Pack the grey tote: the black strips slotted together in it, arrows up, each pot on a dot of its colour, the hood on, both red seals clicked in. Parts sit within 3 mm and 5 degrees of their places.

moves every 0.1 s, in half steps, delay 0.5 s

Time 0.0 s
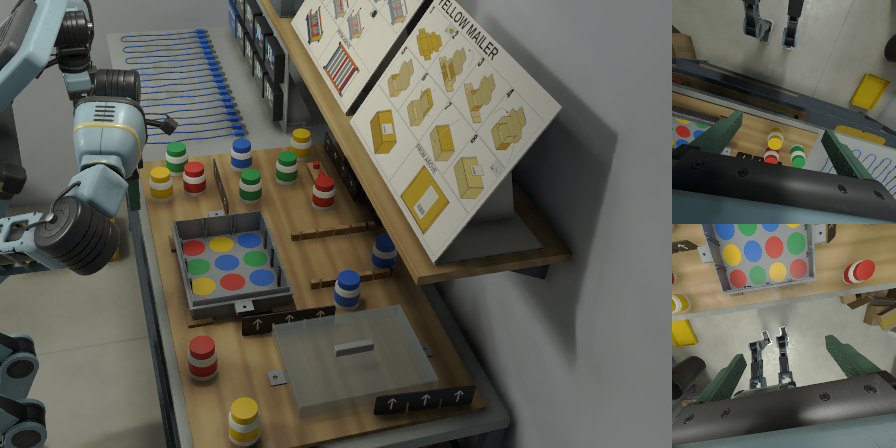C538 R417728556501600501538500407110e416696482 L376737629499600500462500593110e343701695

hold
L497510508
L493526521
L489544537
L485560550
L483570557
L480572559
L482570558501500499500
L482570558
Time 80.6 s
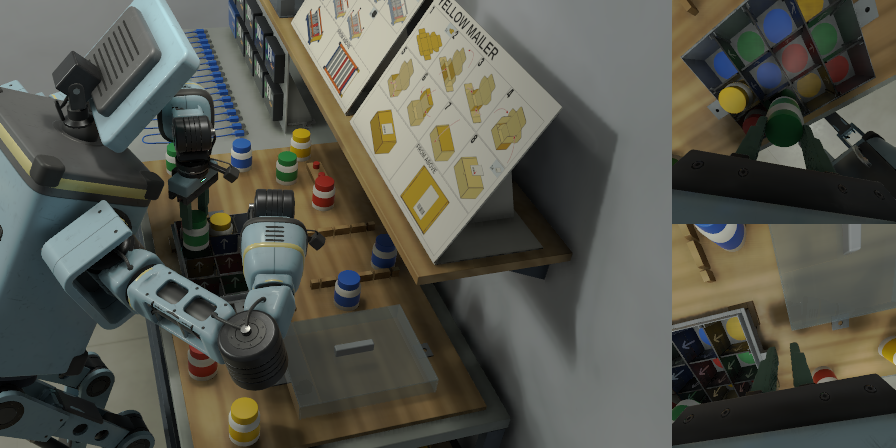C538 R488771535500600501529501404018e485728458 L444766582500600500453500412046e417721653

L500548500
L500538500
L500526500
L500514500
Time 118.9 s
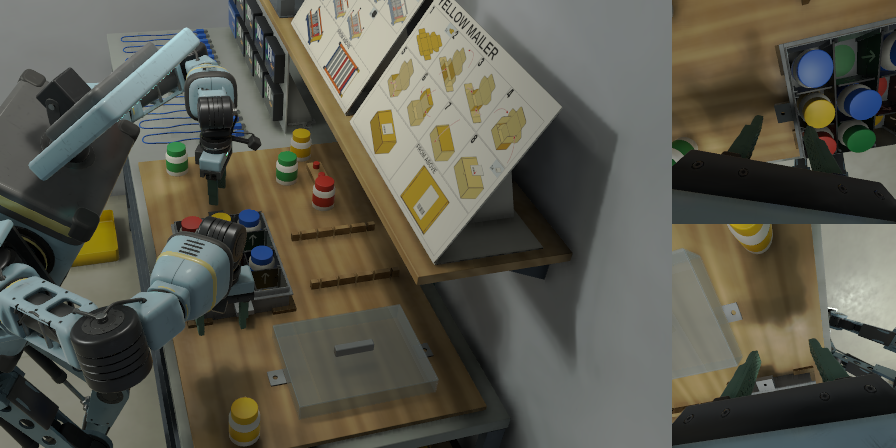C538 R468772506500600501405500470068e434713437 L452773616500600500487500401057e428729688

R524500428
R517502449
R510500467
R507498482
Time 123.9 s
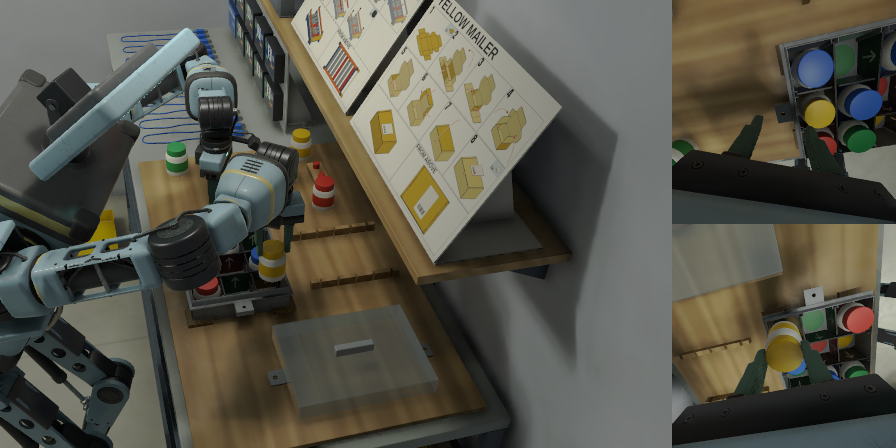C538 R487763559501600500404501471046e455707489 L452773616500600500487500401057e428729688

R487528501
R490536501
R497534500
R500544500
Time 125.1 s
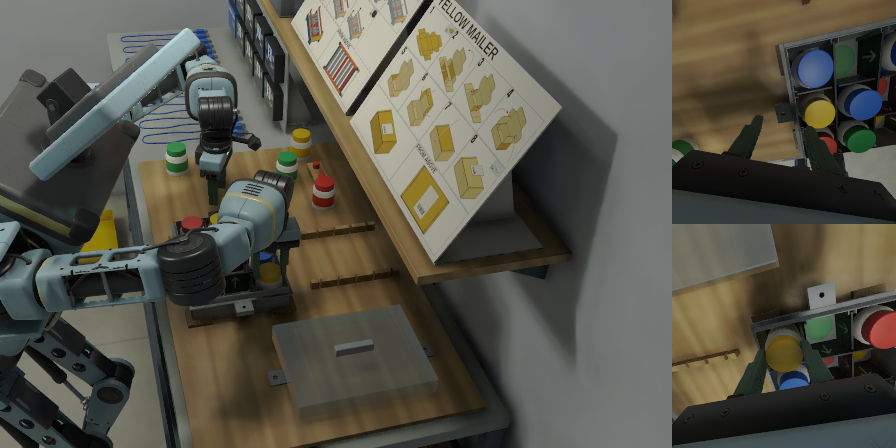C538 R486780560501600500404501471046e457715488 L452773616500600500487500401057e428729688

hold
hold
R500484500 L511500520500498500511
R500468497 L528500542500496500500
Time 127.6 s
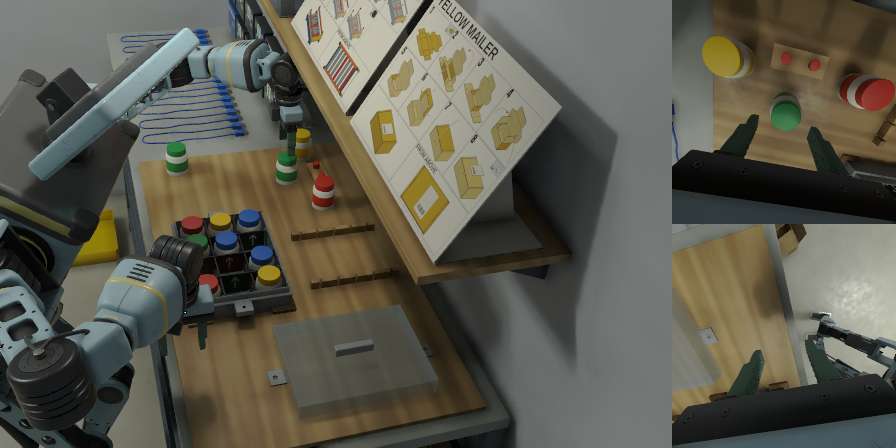C538 R448771493501600501404502471057e415715422 L489774673500600500529500404068e417732695

hold
L500504500
L501520499
L500536497
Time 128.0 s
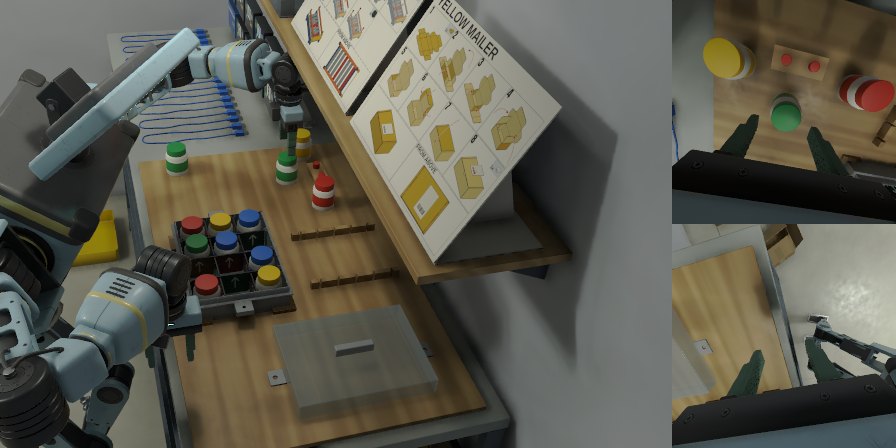C538 R446771489501600501404501471057e411717420 L489774673500600500529500404068e417732695

L501540499
L501534499
L500524500
L500514500
hold
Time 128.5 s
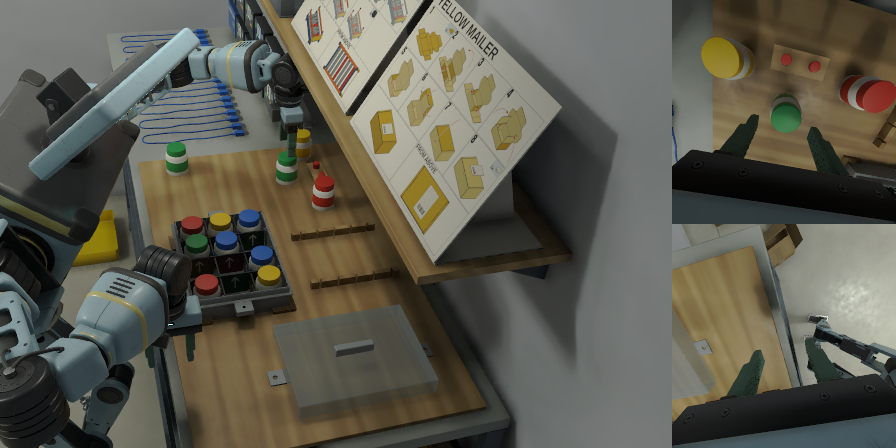C538 R446771490501600501404501471057e411717420 L489777673500600500529500404068e416733695

hold
L500500500500500500471
hold
hold
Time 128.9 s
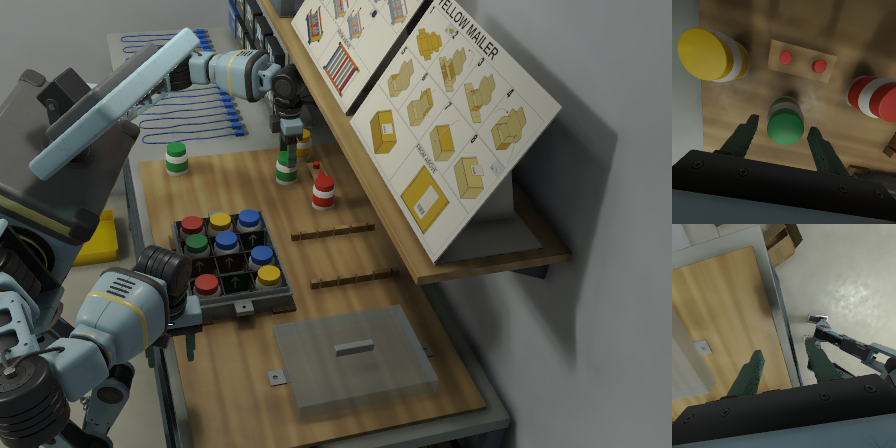C538 R446771490501600501404501471057e411717420 L489784673500600500529500404068e416735695

hold
L500500500
hold
hold
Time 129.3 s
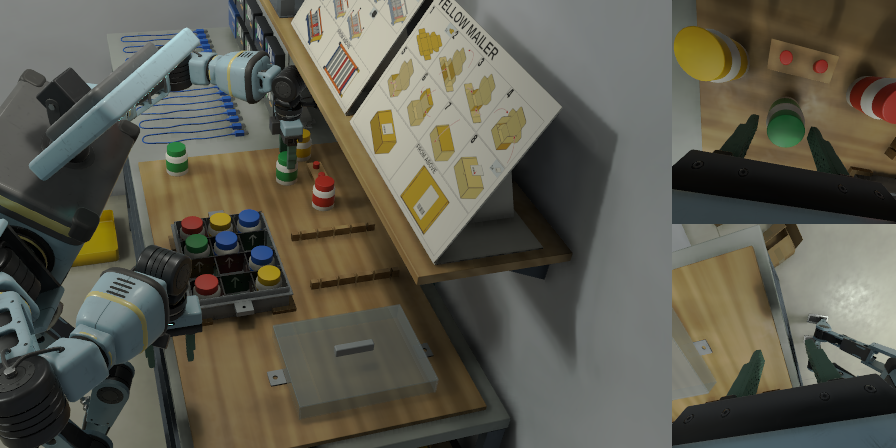C538 R446771490501600501404501471057e411717420 L489784673500600500529500404058e416735695

L500500500500500500490
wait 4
L499478496
L497456489
L493450462500504500500e510482496
L488458435500510500500e516482493
L486470415500518500500
L484482405500526500500
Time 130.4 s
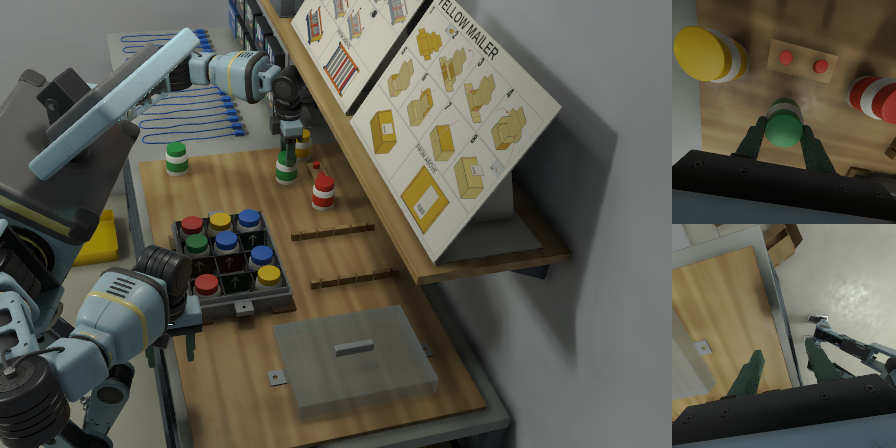C538 R446771490501600501404501471057e411717420 L489784673500600500529500404046e416735695

L484486400500532500500
L483484401499532501500
L481478402499532501500e544488473
Re500498500 L484472402500532500500e547480470
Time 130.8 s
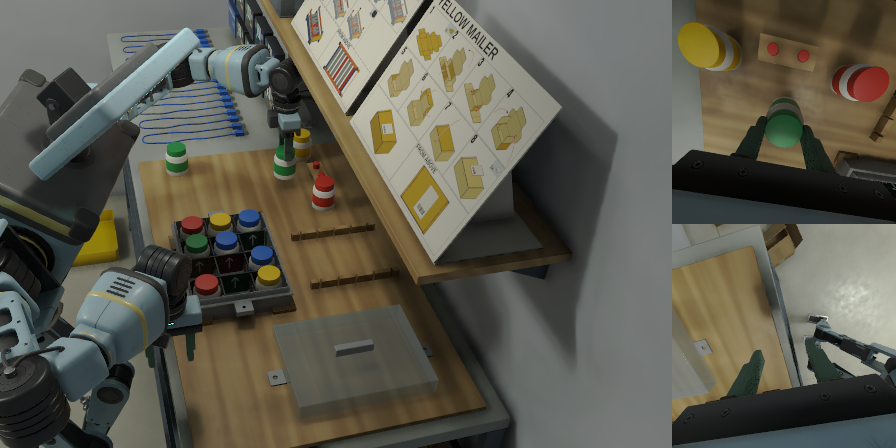C538 R446772490501600501404501471057e411717420 L488774663500600500524500403046e419732694

L486462407500532500500e549476462
L484454408500530500500
L483464410500530500500
L483476407500532500500
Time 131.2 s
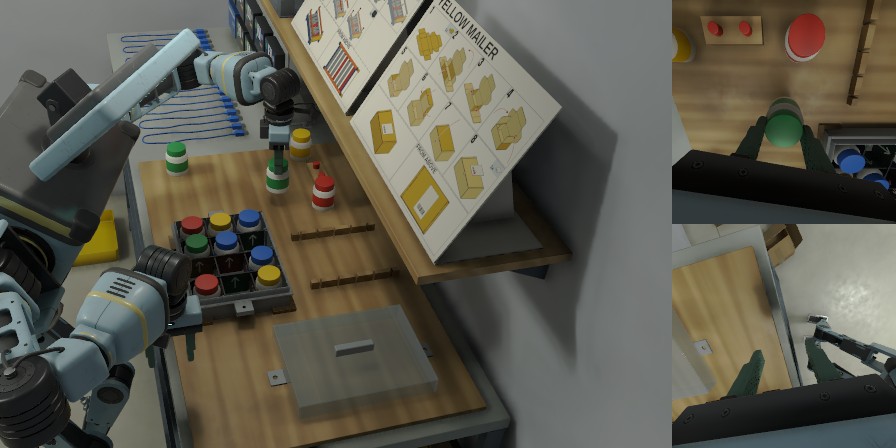C538 R446771490501600501404501471057e411717420 L484771641500600500501500400046e428730689

L484486402500532500500e554484443
L483496401500528500500e551484440
L484506414500520500500e542492446
L488514432499512501500e531500457
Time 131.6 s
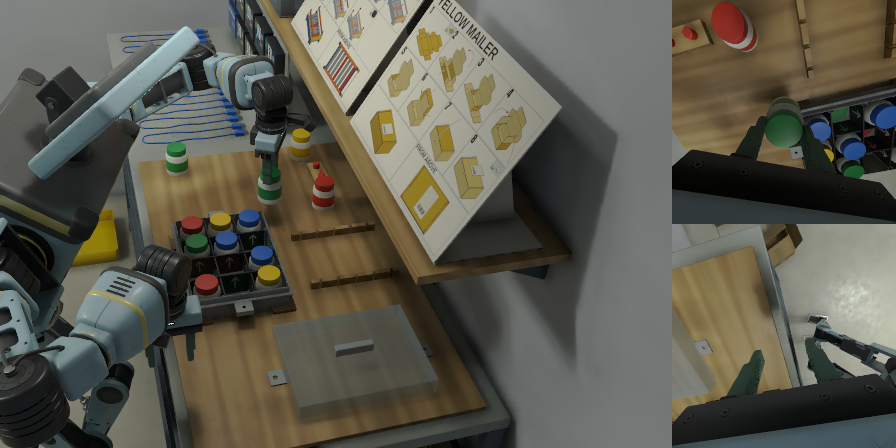C538 R446771490501600501404501471057e411716420 L480763620500600500477500403046e439725680

L493520459499506501500
L497520480
L499516493
L500508497
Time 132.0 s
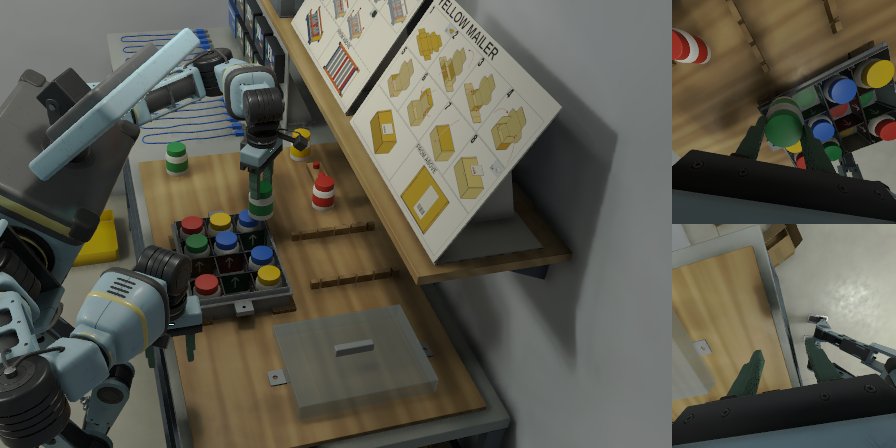C538 R446771490501600501404501471057e411717420 L477761599500600501456501410046e449723667

L500504500
L500502500
hold
hold
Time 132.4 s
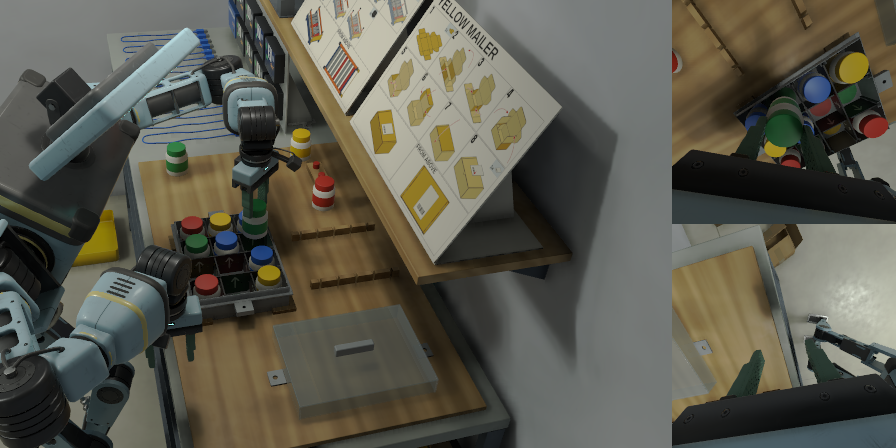C538 R446771490501600501404501471057e411717420 L475765591500600500453500412046e452724663

L500514500
L501530501501500499500
L501538501
L501536499
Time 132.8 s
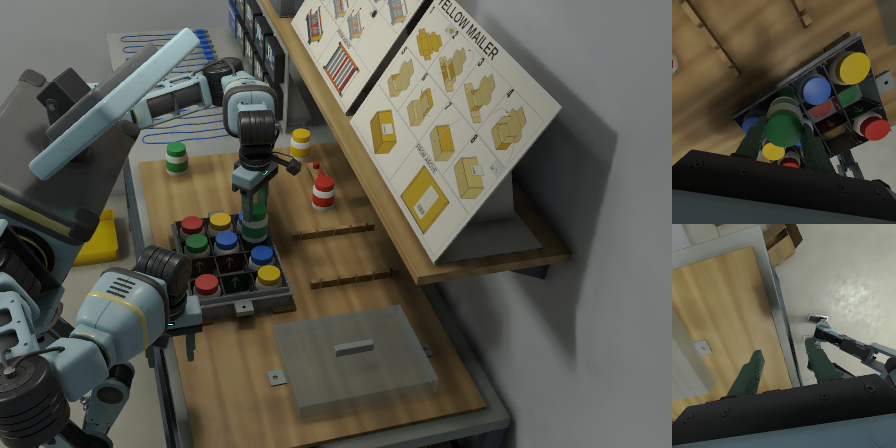C538 R446771490501600501404501471057e411717420 L475766591500600500453500412046e452725663

L501544499
L500550500
L500542500
L500528500
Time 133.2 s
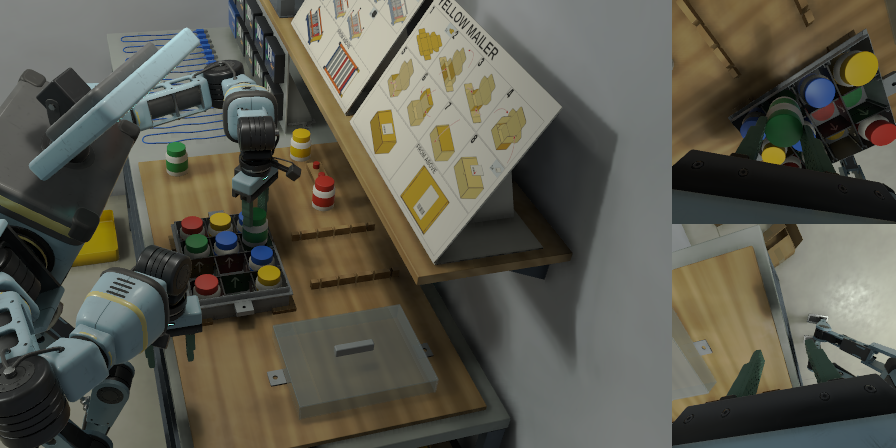C538 R446771490501600501404501471057e411717420 L475771591500600501453501412046e452727663

L500516500e497500506
L500510500500500500510
hold
hold
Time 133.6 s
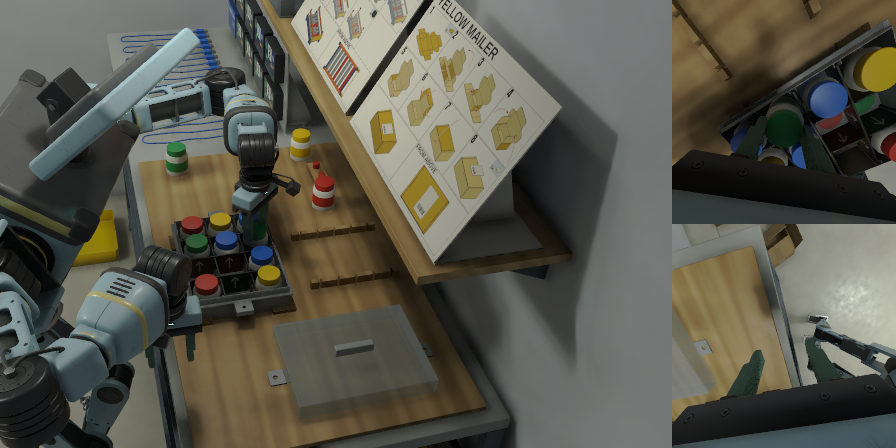C538 R446771490501600501404501471057e411717420 L476781591500600501453501412046e453733664

hold
hold
hold
L499484501500500500511
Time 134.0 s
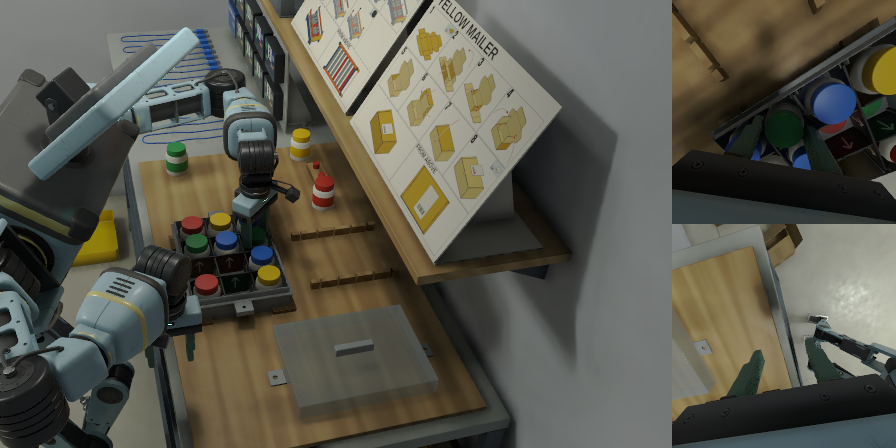C538 R446771490501600501404501471057e411717420 L476784591500600501453501412056e452733664

L500470503
L503466511
L504468524500498500500
L510476549500492500500
L516480572500484500500
L516488586500476500500
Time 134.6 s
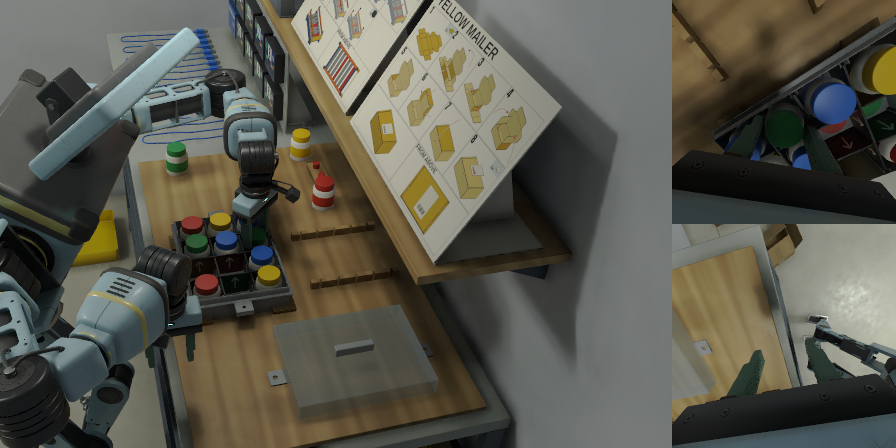C538 R446771490501600501404501471057e411717420 L476782591500600501453501412067e452732664

L517494590500470500500
L519498592500464500500e451498550
L520500590500462500500e449498548
L517500588500464500500e455500537
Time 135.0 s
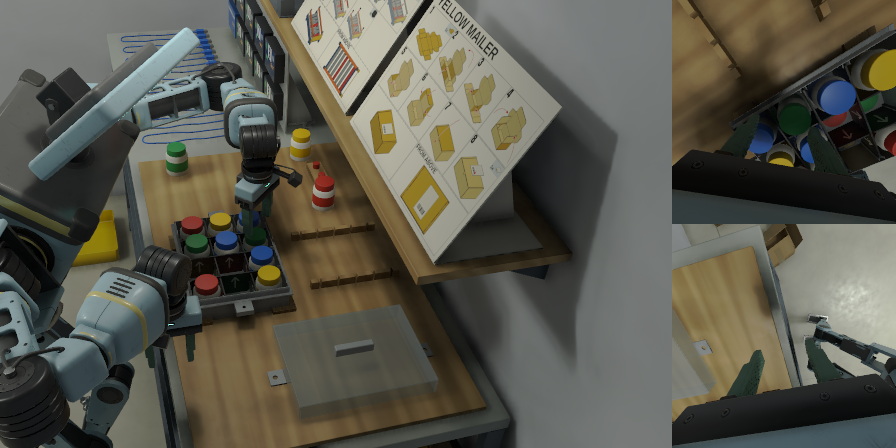C538 R446771489501600501404501471057e411717420 L477775599500600501457501410067e447730671

L517500588500464500500
L520500588500464500500
L517506588500464500500
L517498588501464499500
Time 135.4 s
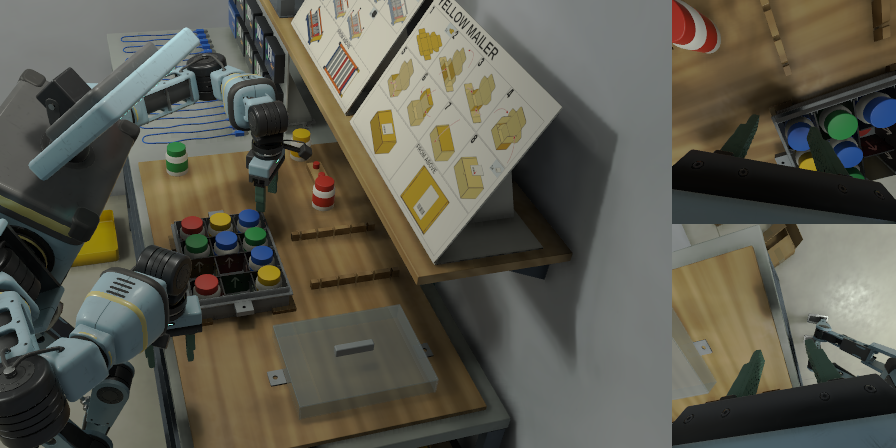C538 R446771490501600501404501471057e411717420 L481774619500600500480500402067e436730682

L517498588500466500500
L519498589500464500500
L519500586500464500500
L519500586500464500500
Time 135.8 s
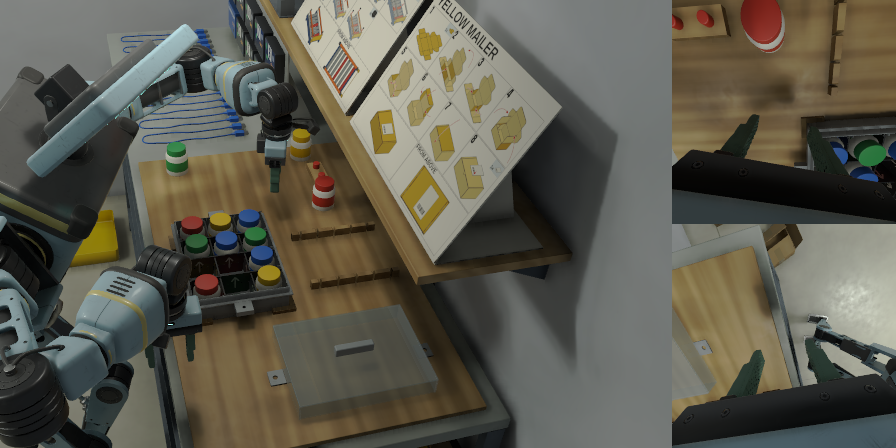C538 R446772490501600501404501471057e411716420 L485774639500600500507500400067e427731689

L517500588500464500500
L517500588500464500500
L517500588500466500500
L520500593501468501500e500492500
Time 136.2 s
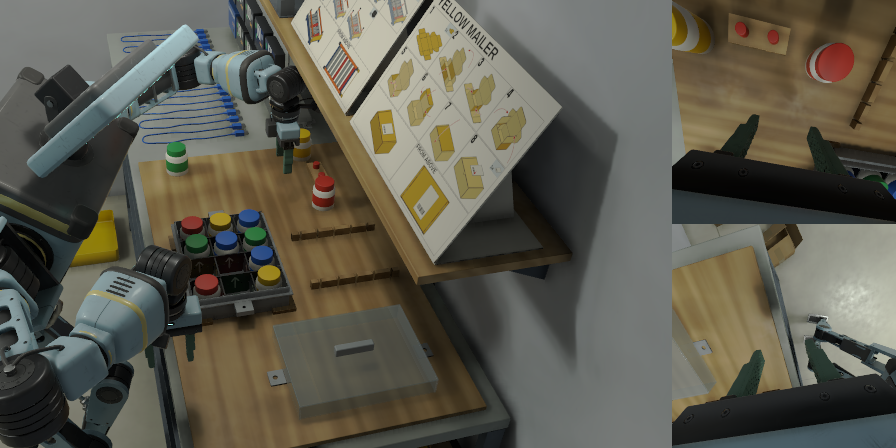C538 R446771490501600501404501471057e411716420 L489774658500600500534500406067e421732693

L520500596503470500500
L517498585501480499500
L514498565501490499500
L510502541
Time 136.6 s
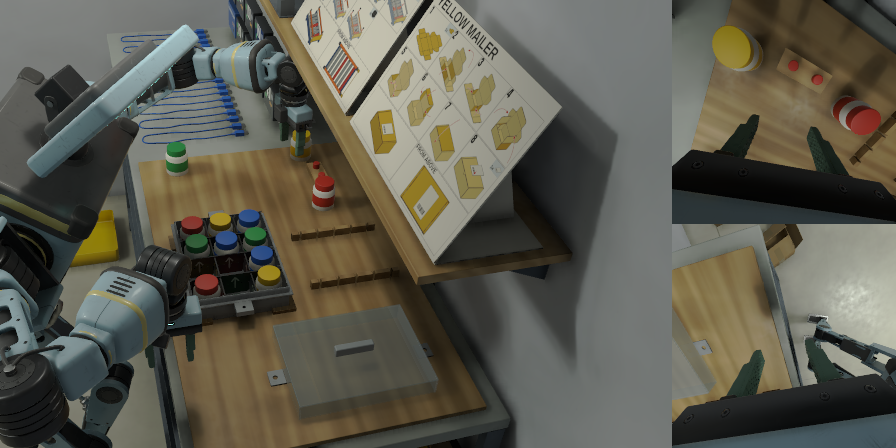C538 R446771490501600501404501471057e411716420 L493774677500600499558500419067e419732694

L506500523
L503500514500500500500
hold
L501500501
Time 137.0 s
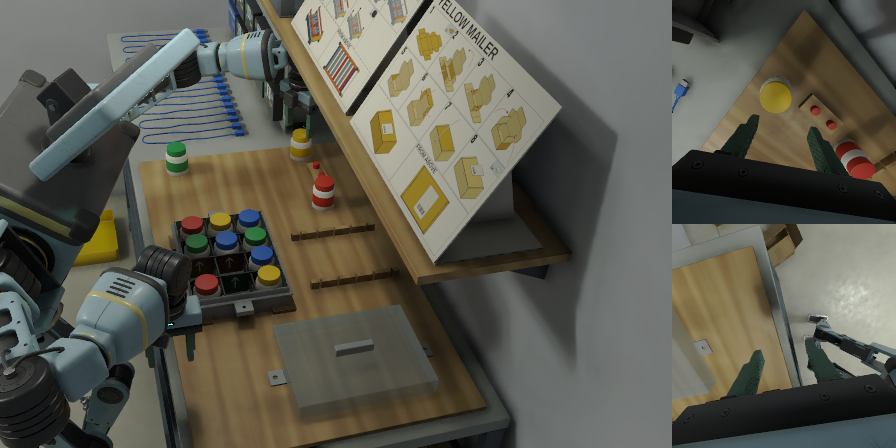C538 R446771490501600501404502471057e411717420 L497774696500600500572500431067e422731693

hold
hold
hold
L497520500
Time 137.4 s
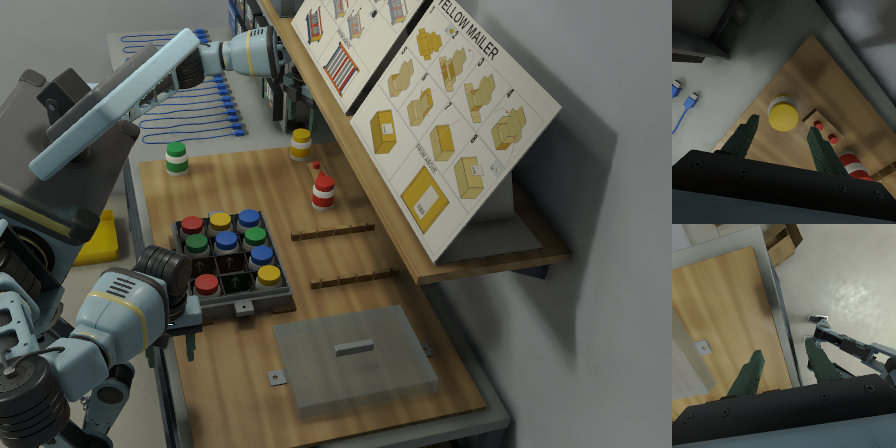C538 R446771490501600501404501471057e411717420 L498774702500600500573500432067e423731692

L496540499
L497542500
L500534500
L500522500
L500514500
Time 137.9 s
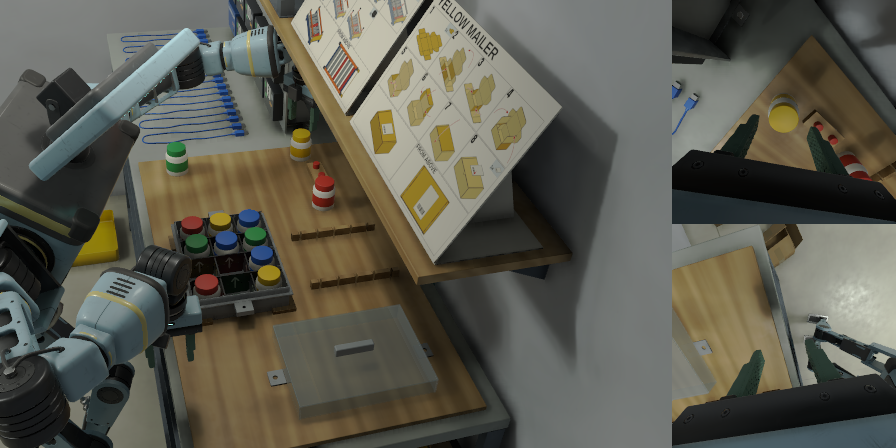C538 R446771490501600501404501471057e411717420 L498774702500600500573500432067e423732692

hold
L500502500
L500500500500500500472
hold
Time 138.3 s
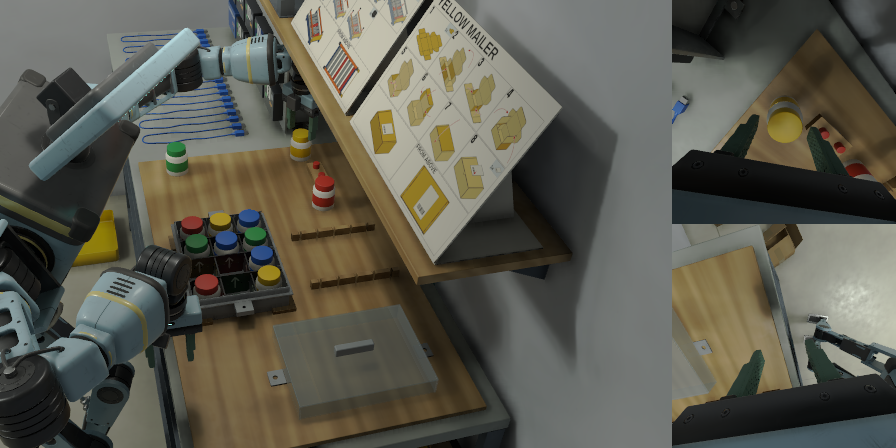C538 R446771490501600501404501471057e411717420 L497783702499600500573501432067e422734693

hold
hold
hold
hold
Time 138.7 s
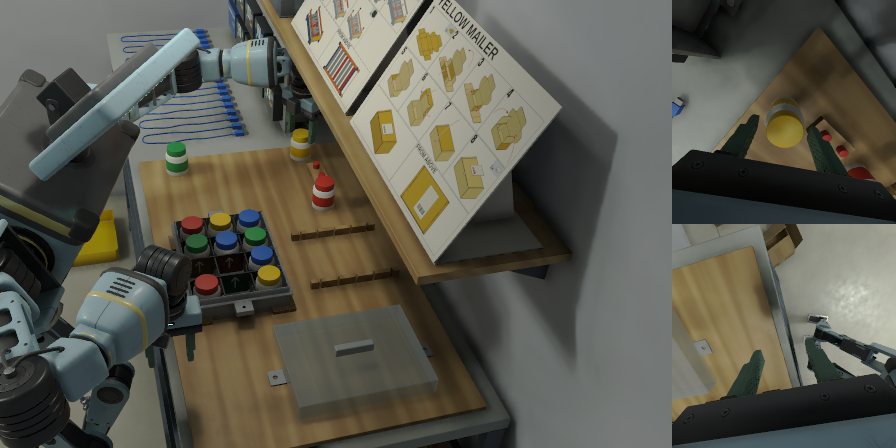C538 R446771490501600501404501471057e411717420 L498784701500600500573500432067e422734693

hold
L500500500500500500490
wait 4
L497476497
L494454489
L487452462
L476464434e477488511
L469476415500498500500e473490513
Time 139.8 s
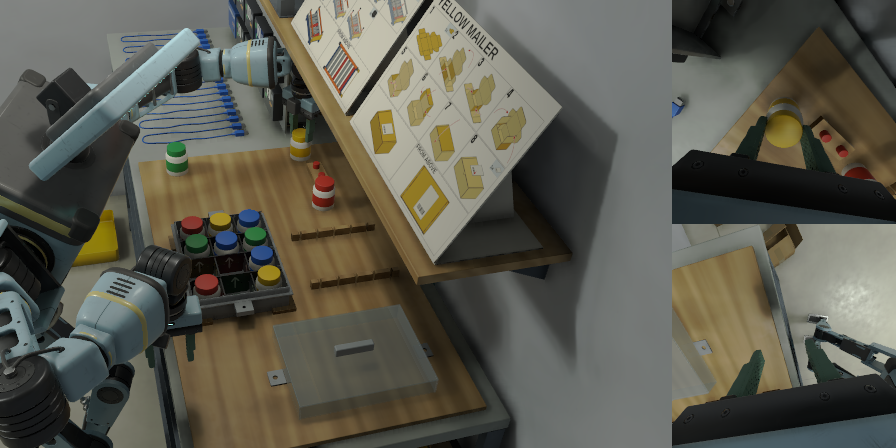C538 R446771490501600501404501471057e411717420 L498784701500600500573500432046e422734693

L466486407500496500500
L466492401499494501500
L464492400499494501500
L464492400499494501500
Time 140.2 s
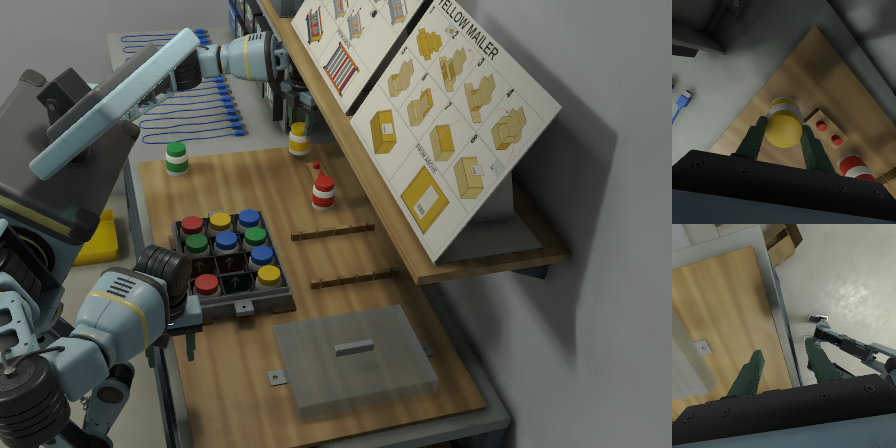C538 R446771490501600501404501471057e411717420 L495776696500600500573501432046e419732694

L464490400499494501500
L464486400499494501500e514492494
L464482403500494500500e521486490
L466474404500492500500e528484486
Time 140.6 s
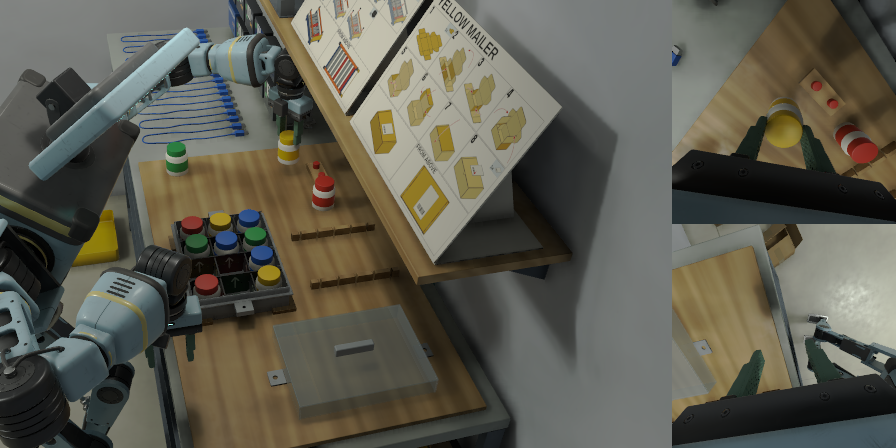C538 R446771490501600501404501471057e411717420 L488773675500600501575500434046e415732696

L466470404499494501500
L467466405499494501500
L466468404499494501500
L466470404499494499500
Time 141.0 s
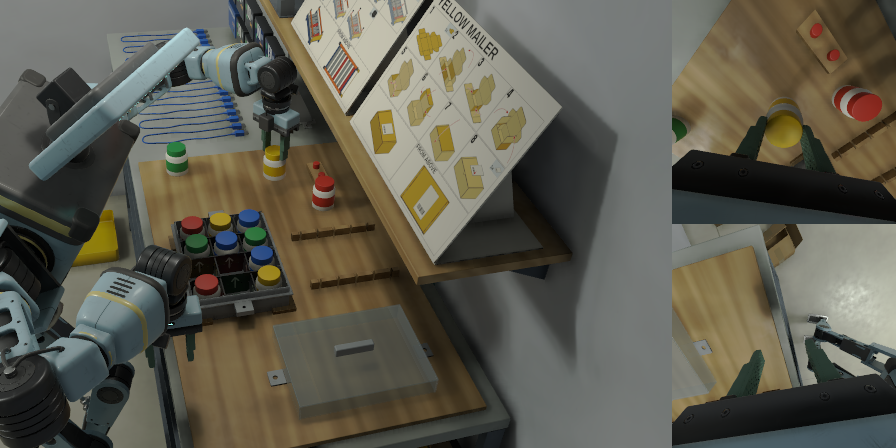C538 R446771490501600501404501471057e411717420 L480771654500600501578501438046e418730694

L466478404500494500500e549474462
L464486403499494501500
L466494401499492501500
L466498401
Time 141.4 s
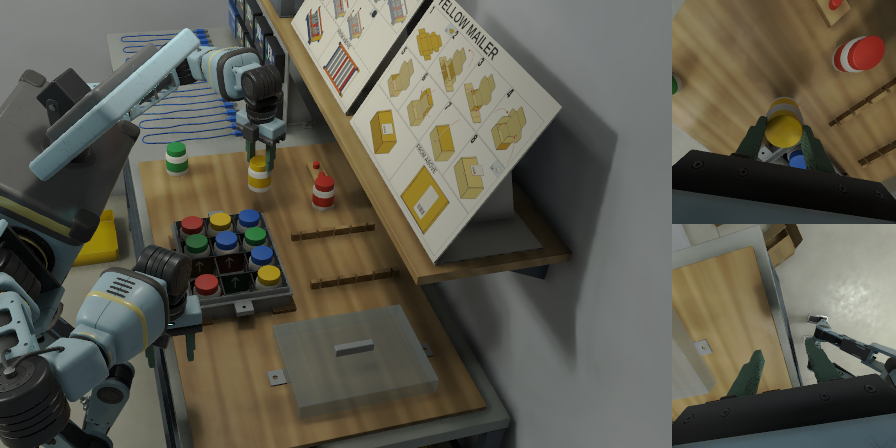C538 R446771490501600501404501471057e411717420 L473764633500600501581501442046e427727689

L464500403500494500500
L464500403500492500500e553472429
L464498403499494501500
L464498403497496500500
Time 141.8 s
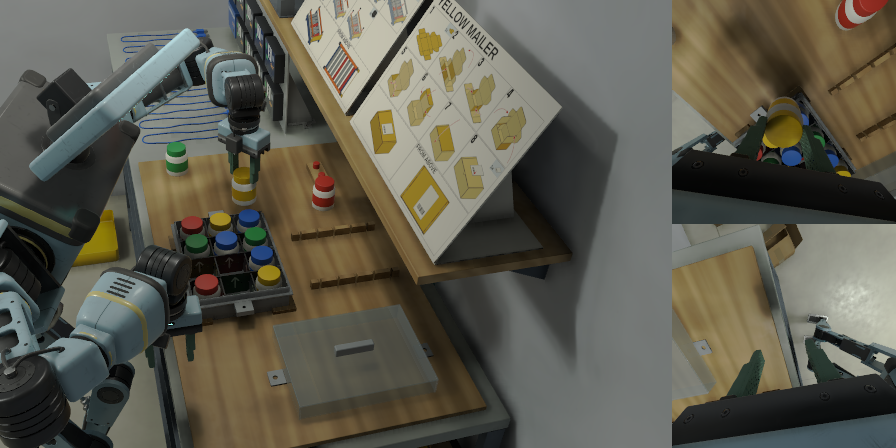C538 R446771490501600501404501471057e411717420 L465760612500600501584500446046e438722679

L466502404499496499500
L469506412500496500500
L474514427
L484518453e515498453
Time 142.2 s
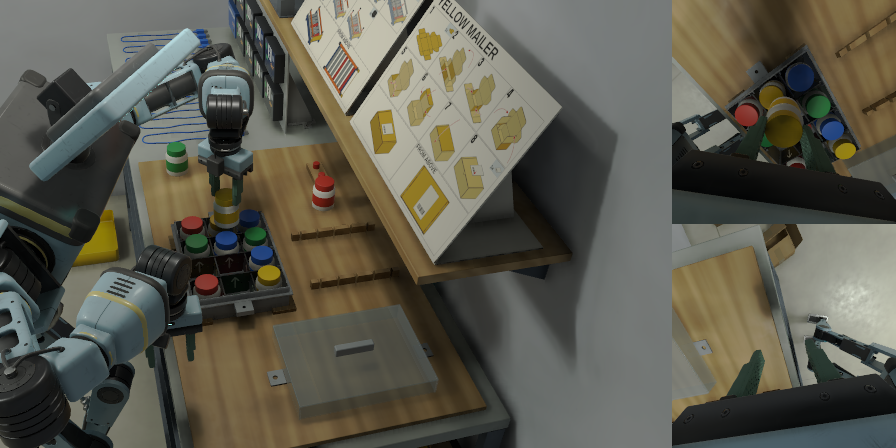C538 R446771490501600501404501471057e411716420 L457760591500600501587501450046e451717663

L493520479e507502484
L497514494
L499510499
hold
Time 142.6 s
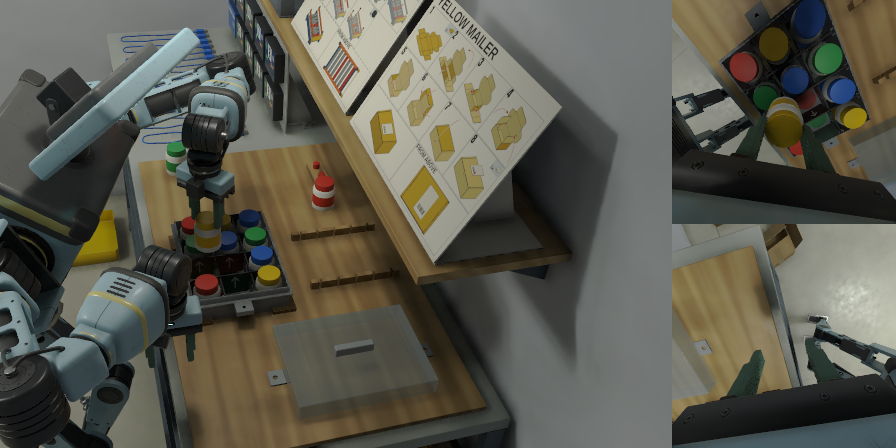C538 R446771490501600501404501471057e411717420 L450761571500600501588501453046e459715644

L500502500
L500500500
hold
hold
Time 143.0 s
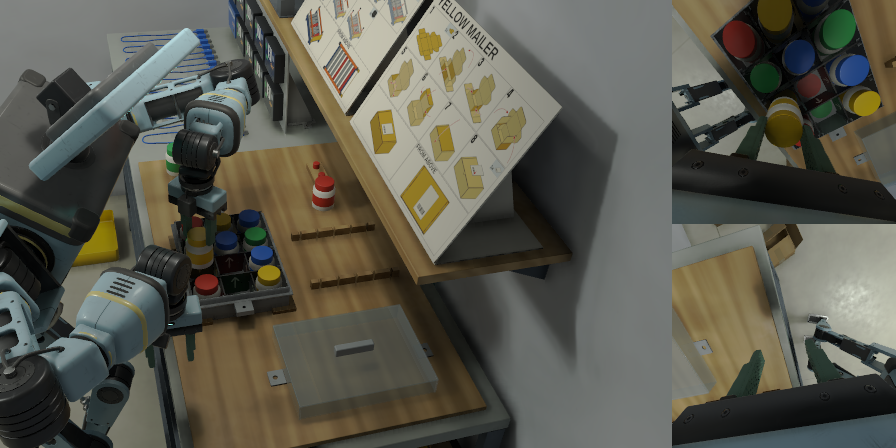C538 R446771490501600501404501471057e411717420 L448765566500600500588500453046e460715642

L503512500
L506528500
L503536500
L500538500
L500544500
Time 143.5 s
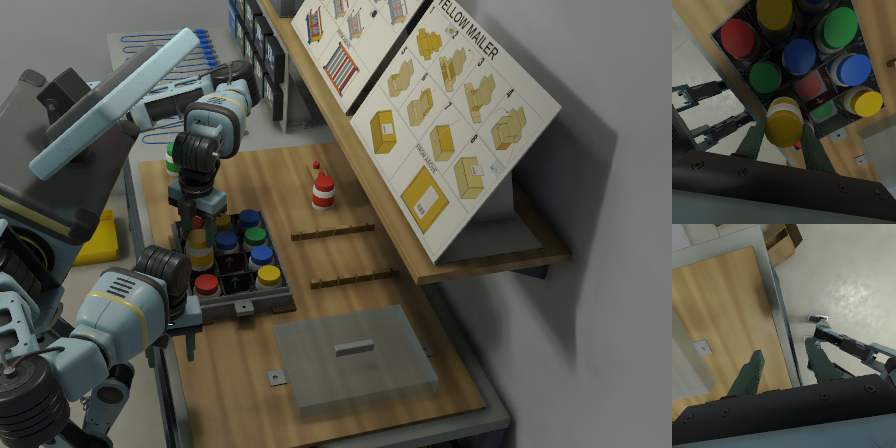C538 R446771490501600501404501471057e411717420 L448766566500600500588500453046e460715642

L500548500
L500540500
L500526500
L500514500
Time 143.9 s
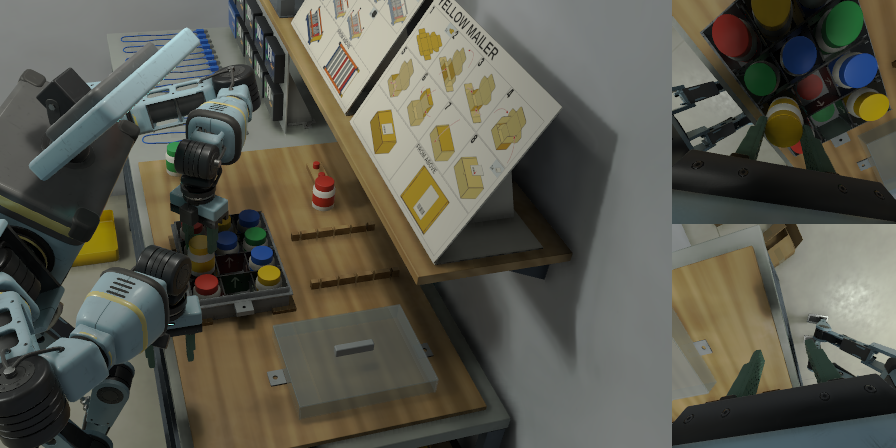C538 R446771490501600501404501471057e411717420 L449772566500600500588500453046e461720642

L500508500500500500511
hold
hold
hold
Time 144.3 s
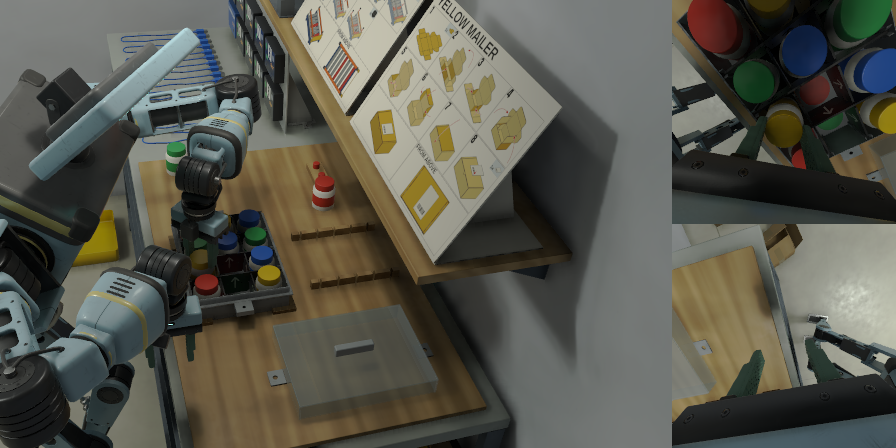C538 R446771490501600501404501471057e411717420 L449781566500600500588500453046e462725642

hold
hold
hold
hold
hold
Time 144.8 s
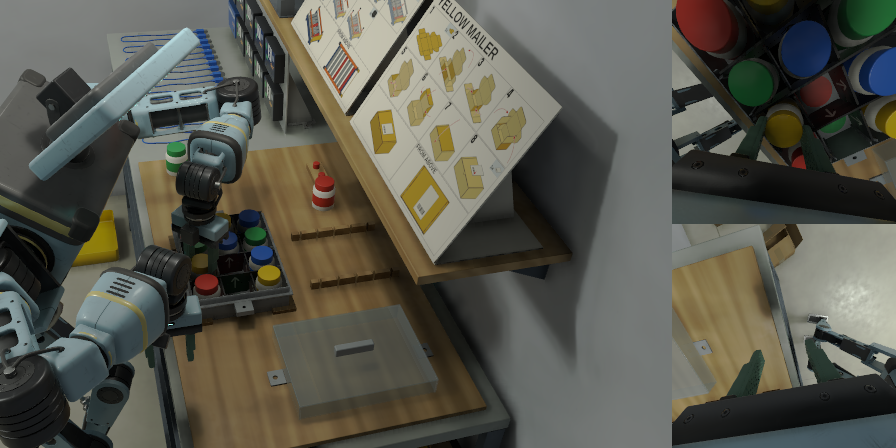C538 R446771490501600501404501471057e411717420 L449783566500600501588501453046e462726642

hold
L503478503500500500511e496478504
L509458511
L527456535
L548468562
L563480579
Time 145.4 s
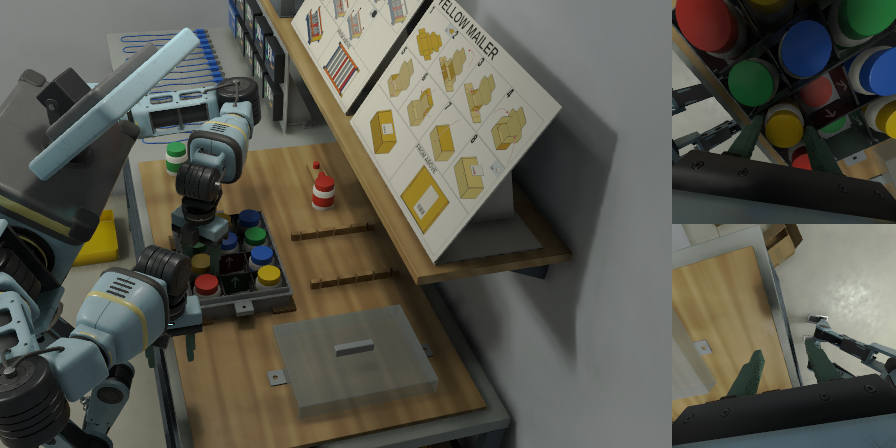C538 R446771490501600501404501471057e411717420 L449783566500600500588501453057e462726642

L565492585
L567498583
L567500583
L568500585e462506558
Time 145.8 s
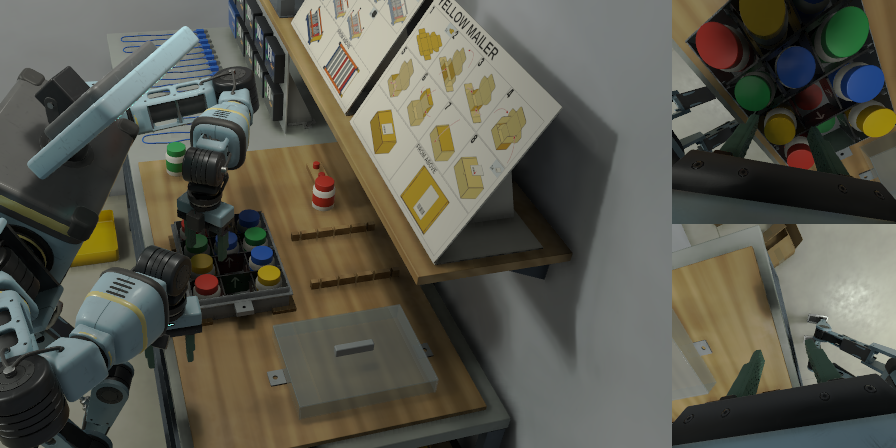C538 R446772489501600501404501471057e411716420 L455775573500600500588501453068e458722650

L567500586
L565498585
L567498583
L568500585
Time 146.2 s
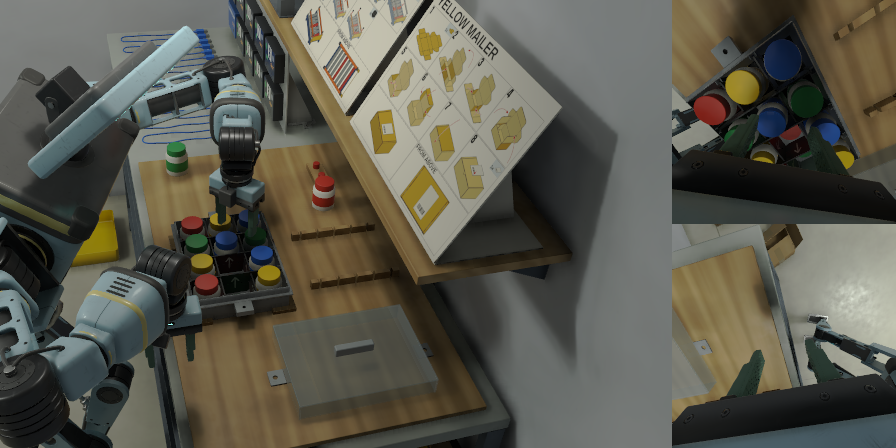C538 R446771490501600501404501471057e411716420 L470774592499600500588501452068e450725666

L568500585e482504521
Re501500501 L565500585e487498516
L565500585e493502507
L567498583500500497500e497500503
